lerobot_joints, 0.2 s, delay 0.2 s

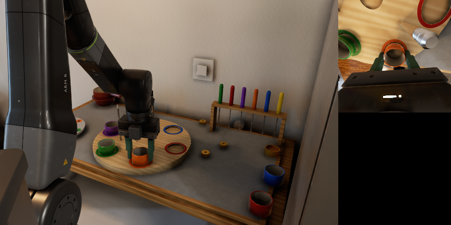R joints 27 25 110 0 46 -2, 340 -218 56, -2 2 -100, -43 -90 -1, 53. Torso joints 462. Base. Camera -337 -146 511, 88 -21 -42, -23 -97 -1
{"j1.pos": 27.5, "j2.pos": 25.2, "j3.pos": 110.4, "j4.pos": 0.5, "j5.pos": 45.7, "j6.pos": -2.3, "grip.pos": 48, "t1.pos": 462.1, "forward.pos": 0.0, "left.pos": 0.0, "turn_left.pos": 0.0}

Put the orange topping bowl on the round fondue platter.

{"j1.pos": 27.4, "j2.pos": 26.0, "j3.pos": 110.8, "j4.pos": 0.4, "j5.pos": 44.4, "j6.pos": -2.1, "grip.pos": 44, "t1.pos": 462.0, "forward.pos": 0.1, "left.pos": 0.1, "turn_left.pos": 0.0}
